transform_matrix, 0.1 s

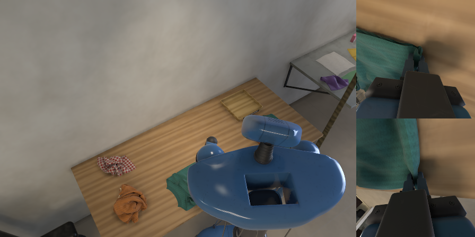R 321 75 821, -13 24 -96, 49 -83 -27, 13. L 506 189 820, -14 24 -96, 48 -83 -27, 14. Base. Camera -667 351 2741, 64 0 -77, -3 -100 -3
right matrix: 0.865 0.485 -0.130 0.321 0.502 -0.831 0.240 0.075 0.008 -0.273 -0.962 0.821; gripper: 0.013
left matrix: 0.866 0.481 -0.136 0.506 0.500 -0.833 0.236 0.189 0.000 -0.272 -0.962 0.820; gripper: 0.014
base: 0.000 0.000 0.000

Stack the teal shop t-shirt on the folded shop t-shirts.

right matrix: 0.865 0.478 -0.153 0.320 0.502 -0.825 0.259 0.078 -0.003 -0.301 -0.954 0.819; gripper: 0.008
left matrix: 0.866 0.477 -0.150 0.505 0.500 -0.825 0.263 0.192 0.001 -0.302 -0.953 0.818; gripper: 0.008
